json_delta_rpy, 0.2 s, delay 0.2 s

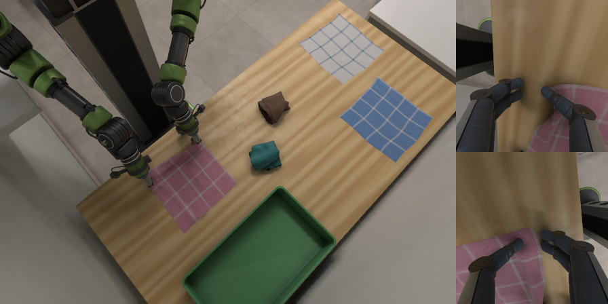R 301 -204 797, 0 0 -100, -98 20 0, 27, tips 0 -23 145, 12 22 147, -12 22 147. L 285 3 799, -10 0 -99, 99 4 -10, 28, tips 0 23 145, 12 -22 146, -12 -22 146. Base. Camera 675 -167 1750, -24 23 -94, 68 74 1

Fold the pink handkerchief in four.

{"left": {"position": {"x": -4.1, "y": 3.5, "z": 0.4}}}
